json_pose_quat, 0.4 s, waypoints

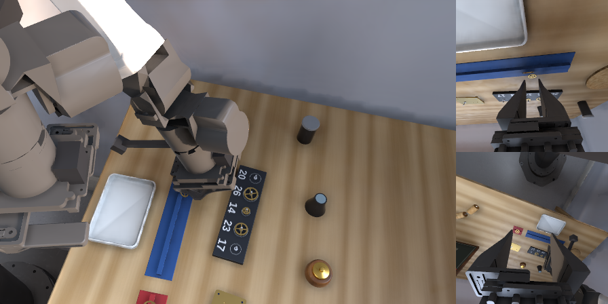R 324 -65 223, 3 1 -100, -6 100 1, 75. L 521 76 20, 40 -9 -91, 20 98 0, 25. Camera 510 -250 633, 9 55 -83, 100 -3 9
{"right": {"position": [0.324, -0.065, 0.223], "rotation": [0.014, -0.028, 0.999, 0.006], "gripper": 0.075}, "left": {"position": [0.521, 0.076, 0.020], "rotation": [0.209, 0.100, 0.972, -0.023], "gripper": 0.025}}

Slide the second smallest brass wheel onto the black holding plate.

{"left": {"position": [0.518, 0.078, 0.014], "rotation": [0.203, 0.104, 0.974, -0.019]}}
